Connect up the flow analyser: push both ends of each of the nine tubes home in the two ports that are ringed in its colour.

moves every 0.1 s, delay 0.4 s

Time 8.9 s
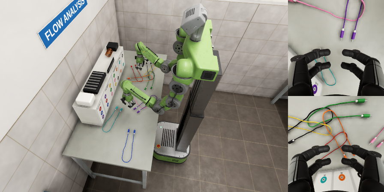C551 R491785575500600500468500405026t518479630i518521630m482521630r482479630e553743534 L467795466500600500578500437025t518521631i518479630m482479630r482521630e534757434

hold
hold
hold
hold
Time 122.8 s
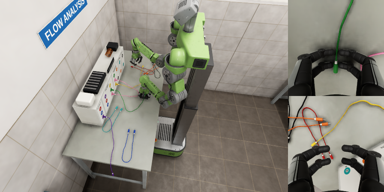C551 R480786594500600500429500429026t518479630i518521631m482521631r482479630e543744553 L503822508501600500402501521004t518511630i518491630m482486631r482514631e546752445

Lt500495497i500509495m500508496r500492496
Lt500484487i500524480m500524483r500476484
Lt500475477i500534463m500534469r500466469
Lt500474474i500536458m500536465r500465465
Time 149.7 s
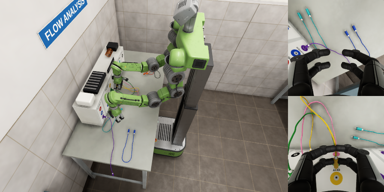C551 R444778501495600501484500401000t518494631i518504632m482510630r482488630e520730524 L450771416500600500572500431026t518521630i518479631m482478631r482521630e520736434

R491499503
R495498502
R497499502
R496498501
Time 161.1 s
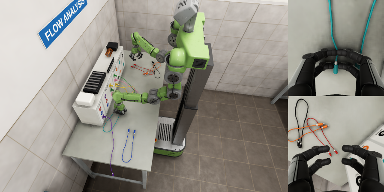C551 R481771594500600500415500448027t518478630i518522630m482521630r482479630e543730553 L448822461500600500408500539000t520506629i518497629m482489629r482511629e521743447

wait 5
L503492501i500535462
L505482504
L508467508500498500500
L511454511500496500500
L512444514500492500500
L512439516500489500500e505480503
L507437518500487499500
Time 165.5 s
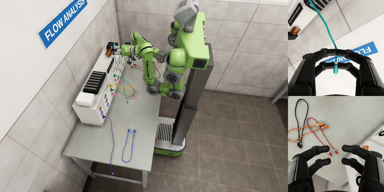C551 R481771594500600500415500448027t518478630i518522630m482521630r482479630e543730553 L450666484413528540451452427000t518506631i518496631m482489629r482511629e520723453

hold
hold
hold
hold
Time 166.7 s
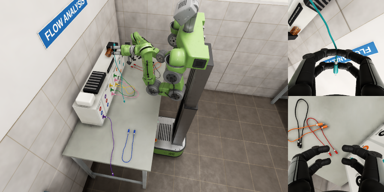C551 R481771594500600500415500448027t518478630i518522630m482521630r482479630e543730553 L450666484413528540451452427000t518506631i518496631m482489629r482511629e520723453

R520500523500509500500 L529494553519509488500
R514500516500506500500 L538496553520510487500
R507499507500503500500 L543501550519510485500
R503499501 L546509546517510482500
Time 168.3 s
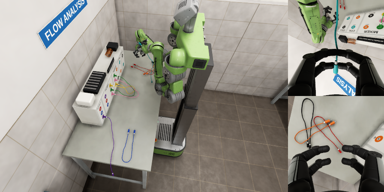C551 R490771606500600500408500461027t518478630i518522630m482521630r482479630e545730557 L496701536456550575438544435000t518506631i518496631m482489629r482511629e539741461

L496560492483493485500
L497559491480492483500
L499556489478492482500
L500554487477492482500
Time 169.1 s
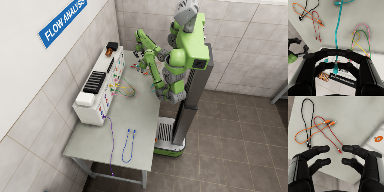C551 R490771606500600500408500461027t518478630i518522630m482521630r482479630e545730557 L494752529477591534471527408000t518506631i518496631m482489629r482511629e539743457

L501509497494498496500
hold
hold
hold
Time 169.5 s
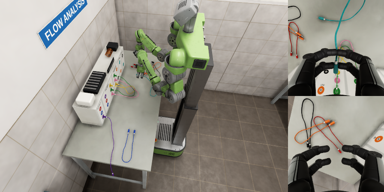C551 R490771606500600500408500461027t518478630i518522630m482521630r482479630e545730556 L493769526498600503483502402000t518506631i518496631m482489629r482511629e534733464

hold
hold
B500498500
B501493500
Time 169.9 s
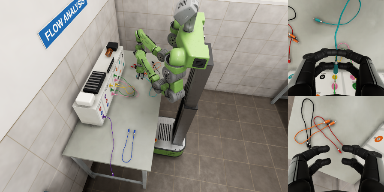C551 R490771606500600500408500461027t518478630i518522630m482521630r482479630e545730556 L494770525500600500484500401000t518506631i518496631m482489629r482511629e533733465

B503485500
B504475500
B505465500
B507457500
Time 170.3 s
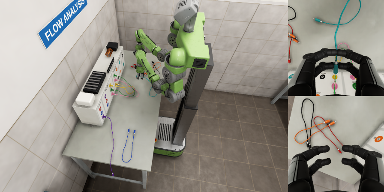C551 R490771606500600500408500461027t518478630i518522630m482521630r482479630e545730557 L493770526500600500484500401000t518506631i518496631m482489629r482511629e534733466

B508450499
L501500503 B509445499
B509442500
B509442501
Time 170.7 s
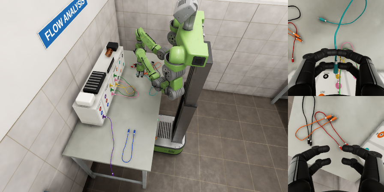C551 R490771617500600501408500461027t518478630i518522630m482521630r482479630e545730571 L493770536500600500484500401000t518506631i518496631m482489629r482511629e534733479

B509443500
B509445500
B508449500
B507453500
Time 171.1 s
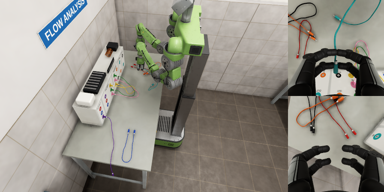C551 R490771641500600500408500461027t518478630i518522630m482521630r482479630e546730595 L494770561500600500484500401000t518506631i518496631m482489629r482511629e534733503

B506460499
B505469500
B503479500
B502489500
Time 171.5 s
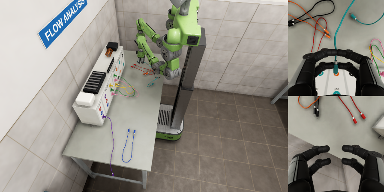C551 R491771664500600500408500461027t518478630i518522630m482521630r482479630e546730616 L494770584500600500484500401000t518506631i518496631m482489629r482511629e534733525

hold
hold
hold
hold
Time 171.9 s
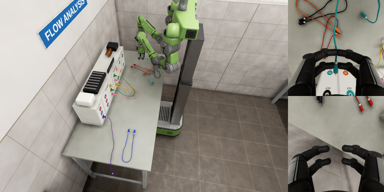C551 R491772677500600500408500461027t518478630i518522630m482521630r482479630e547730626 L494770596500600499484499401000t518506631i518496631m482489629r482511629e534733534

hold
hold
hold
hold
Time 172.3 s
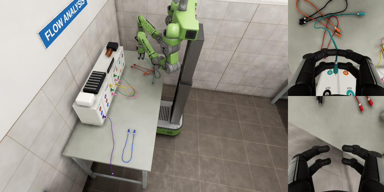C551 R491771675500600500408500461027t518478630i518522630m482521630r482479630e546730626 L494770595500600500484500401000t518506631i518496631m482489629r482511629e534733535

hold
hold
hold
hold
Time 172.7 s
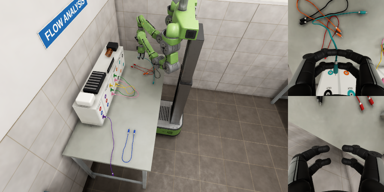C551 R491772677500600500408500461027t518478630i518522630m482521630r482479630e546730627 L494770596500600500484500401000t518506631i518496631m482489629r482511629e534733535

hold
hold
R501499499
hold
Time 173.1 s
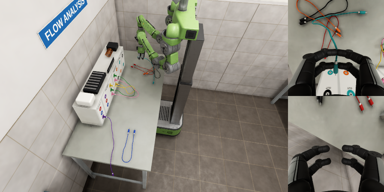C551 R491771676500600500408500461027t518478630i518522630m482521630r482479630e546730627 L494770596500600500484500401000t518506631i518496631m482489629r482511629e534733535

L499499500
L493498503
L484502508e491493510
L473510515501500501500e485493514
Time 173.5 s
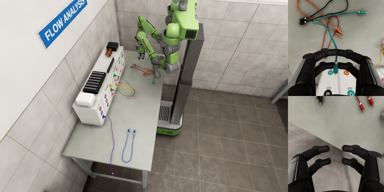C551 R491771676500600500408500461027t518478630i518522630m482521630r482479630e546730627 L494770596500600500484500401000t518506631i518496631m482489629r482511629e534733535

L466523519501500502500
L466537518501500503500
L470547515
L473552513502500503500
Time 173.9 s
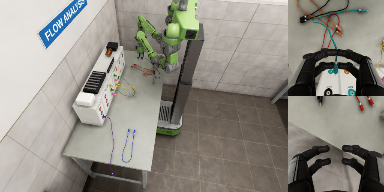C551 R491771676500600500408500461027t518478630i518522630m482521630r482479630e546730627 L490771598500600500484499401000t518506631i518496631m482489629r482511629e530731539

L473551510
L472546508
L474537507502500502500
L480525504
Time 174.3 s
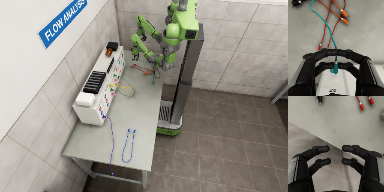C551 R491771677500600500408500461027t518478630i518522630m482521630r482479630e546730627 L476787606498600499484499401000t518506631i518496631m482489629r482511629e523736546

L488514502
L494505500
hold
hold
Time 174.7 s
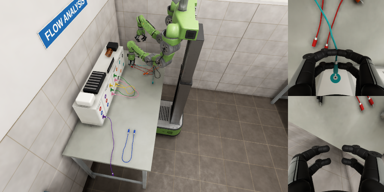C551 R491771676500600500408500461027t518478630i518522630m482521630r482479630e546730626 L465805610496600500484500401000t518506631i518496631m482489629r482511629e516737550

hold
hold
hold
hold
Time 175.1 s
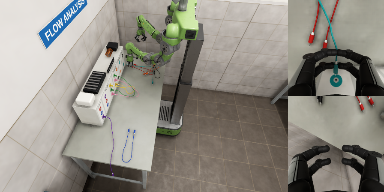C551 R491771676500600500408500461027t518478630i518522630m482521630r482479630e546730626 L462808610495600501484500401000t518506631i518496631m482489629r482511629e515737551

hold
hold
hold
hold
hold
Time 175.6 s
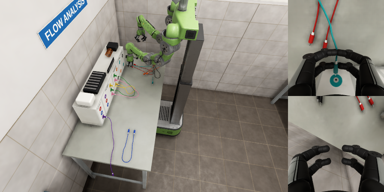C551 R491771676500600500408500461027t518478630i518522630m482521630r482479630e546730627 L462808610495600501484500401000t518506631i518496631m482489629r482511629e515737551

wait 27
L495500499500500499500
L490500499499499498500
L488499500500499498500
L490499500500500499500
L492499500
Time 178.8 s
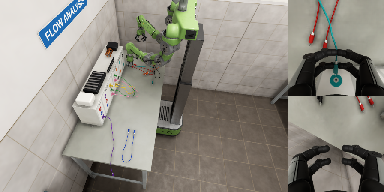C551 R491771676500600500408500461027t518478630i518522630m482521630r482479630e546730626 L462808610495600501484500401000t518506632i518496631m482489629r482511629e515736551

L495499499
L496498499501500502500
L496498500501500504500
L494498500501500505500
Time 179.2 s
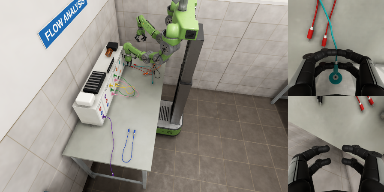C551 R491771676500600500408500461027t518478630i518522630m482521630r482479630e546730626 L457808611498600501484500401000t518506632i518496631m482489629r482511629e510733554

L492496500501500506500
L488496501501500506500
L485495502501500505500r500463464
L485495502m500537463r500463463
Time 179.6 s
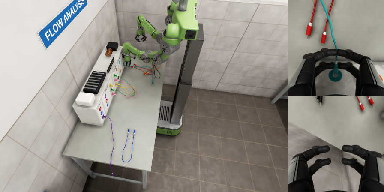C551 R491771676500600500408500461027t518478630i518522630m482521630r482479630e546730626 L455808611495600501484500401000t518506632i518496631m482489629r482511629e511734554

L484494502
hold
hold
hold
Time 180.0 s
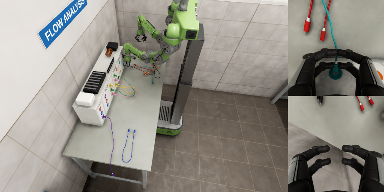C551 R491771676500600500408500461027t518478630i518522630m482521630r482479630e546730627 L453808611490599501484500401000t518506632i518496631m482489630r482511630e511734554

L489495501
hold
hold
L493496500
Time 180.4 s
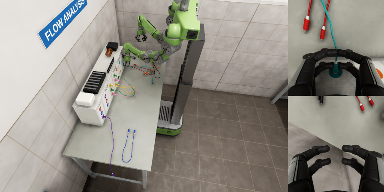C551 R492771676499600500408499461027t518478630i518522630m482521630r482479630e546730627 L452808611489599502484500401000t518506632i518496631m482489630r482511630e510733554

L497496499
L501497499501500500500
L504497499500500498500
L504497498
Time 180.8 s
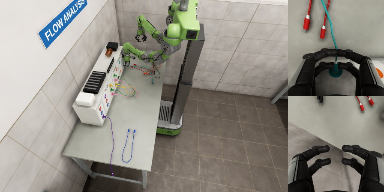C551 R492771676499600500408499461027t518478630i518522630m482521630r482479630e546730627 L452808611489599502484500401000t518506632i518496631m482489630r482511630e510733554

hold
hold
Lt500476476i500534463m500535468r500465468
L502498499501500502500t500489488i500518482m500521484r500479484
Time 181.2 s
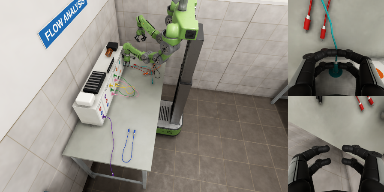C551 R490772676500600500408500461027t518478630i518522630m482521630r482479630e546730627 L452808611491600502484500401000t518506632i518496631m482489630r482511630e511734554

Lt501507497i500493497m500499498r500501498
L502497498t501514500i500483500m500490501r500510501
L505492498t501514500i500481500m500488500r500511500
L509484497i500486502m500489501r500510501
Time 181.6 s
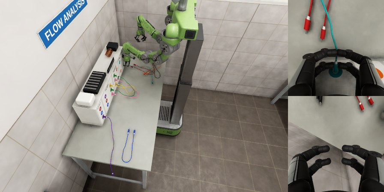C551 R491771676500600500408500461027t518478630i518522630m482521630r482479630e546730626 L452808611491600502484500401000t518507631i518496631m482489630r482511630e511734553

L521475494500500500500t500503500i500495501m500496500r500504500
L532469488499501498500r500500501
L532466471498506494500m500502500r500499500
L524465455497510490500t500499500r500499500
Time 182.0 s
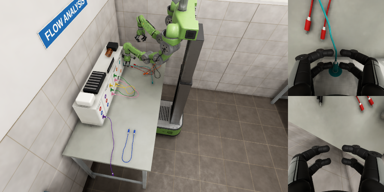C551 R491771676500600500408500461027t518478630i518522630m482521630r482479630e546730626 L454805611489599502484501401024t519521630i518481630m482480630r482520630e513735552

L513465445498512491500
L506466441498513495500
L503469440499514498500
L502470439499514499500
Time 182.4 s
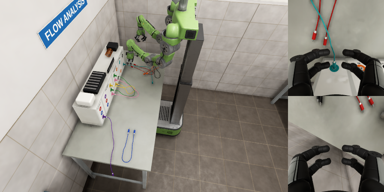C551 R491771676500600500408500461027t518478630i518522630m482521630r482479630e546730627 L465793603494600502479500402027t519522630i518478631m482478630r482522631e520738543

L500474438499513499500
L495479437498513500500
L482486439498514500500e503483481
L470492442498514499500e491483488
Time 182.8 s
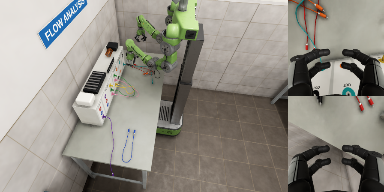C551 R491771676500600500408500461027t518478630i518522630m482521630r482479630e546730627 L468779579500600502461502408026t519521630i518479631m482479630r482521631e527735529

L465497442499513499500e485487490
L467500440499513500500
L474500437499514501500
L484500434499514501500
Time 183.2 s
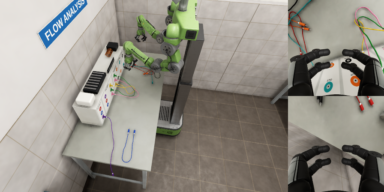C551 R491771676500600500408500461027t518478630i518522630m482521630r482479630e546730627 L463771555500600501444501417026t519521630i518479631m482479630r482521631e529729521

L492500432499513501500
L496500432499513500500
L500500432499513500500
L504501432499513500500e500499484
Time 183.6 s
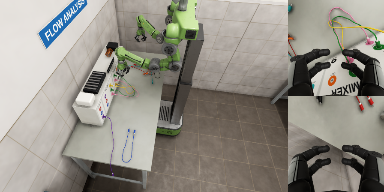C551 R491772676500600500408500461027t518478630i518522630m482521630r482479630e546730627 L451771530501600501429501429026t519521630i518479631m482479630r482521631e524726515

L510501433499514501500e502503484
L515500435499514500500e503502484
L519500436499513500500e504502484
L523500437499513500500e504501485
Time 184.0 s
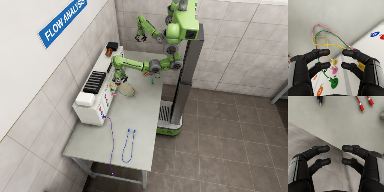C551 R491771676500600500408500461027t518478630i518522630m482521630r482479630e546730627 L449771503500600501417501444026t519521630i518479631m482479630r482521631e524724508

L527503439499513500500
L529506442499513500500
L530515445499514500500
L527523447499514500500
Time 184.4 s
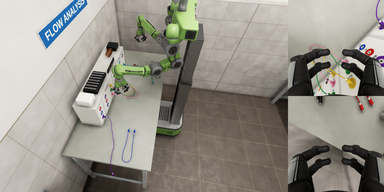C551 R491771676500600500408500461027t518478630i518522630m482521630r482479630e546730627 L455771476500600501408501460026t519521630i518479631m482479630r482521631e526725502

L519532448499513500500
L509537448499513500500
L503539448499513500500
L501539449499513500500
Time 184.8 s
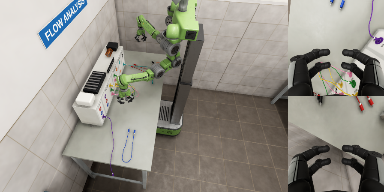C551 R491771676500600500408500461027t518478630i518522630m482521630r482479630e546730627 L467775453500600501402500479026t519521630i518479631m482479630r482521631e529726496

L501538452499512501500
L501534457499511501500
L502525468498507501500
L502515480
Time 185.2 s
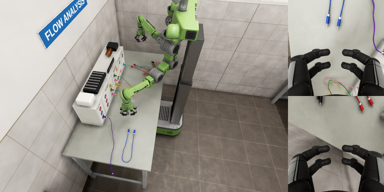C551 R491771676500600500408500461027t518478630i518522630m482521630r482479630e546730627 L470791432501600502400501498026t519521630i518479631m482479630r482521631e523729484

L501507491
hold
hold
hold
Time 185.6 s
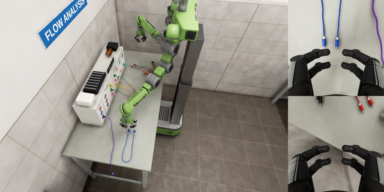C551 R491771676500600500408500461027t518478630i518522630m482521630r482479630e546730627 L471803416501600501401501511026t519521630i518479631m482479630r482521631e519729474

hold
hold
L499506496
L496515491
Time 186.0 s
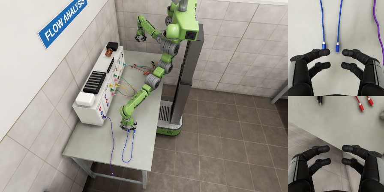C551 R491771676500600500408500461027t518478630i518522630m482521630r482479630e546730627 L471805414500600500401500511026t519521630i518479631m482479630r482521631e518729473

L494527486500501500500
L493536484500502501500
L495533488
L498524495e491495488
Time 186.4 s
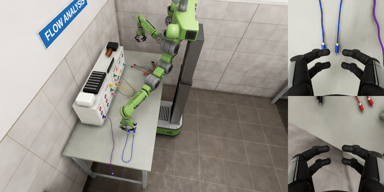C551 R491771676500600500408500461027t518478630i518522630m482521630r482479630e546730627 L470808412501600500401501511026t519521630i518479631m482479630r482521631e517729471

L501512500e495496495
L502503501e499499499
Le499503500
L501499501
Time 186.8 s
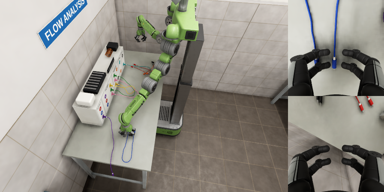C551 R491771676500600500408500461027t518478630i518522630m482521630r482479630e546730627 L467821407500600501401500512026t519521630i518479631m482479630r482521631e511728463

hold
hold
hold
hold
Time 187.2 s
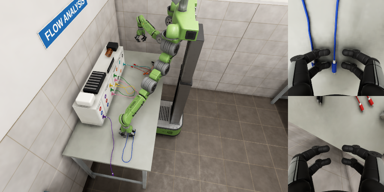C551 R491771676500600500408500461027t518478630i518522630m482521630r482479630e546730627 L468822408500600500401500512026t519521630i518479631m482479630r482521631e511728463

Lt500498500i500503500m500503500r500497500
Lt500496500i500505500m500505500r500495500
Lr500495500
Lt500496500i500505500m500505500r500495500
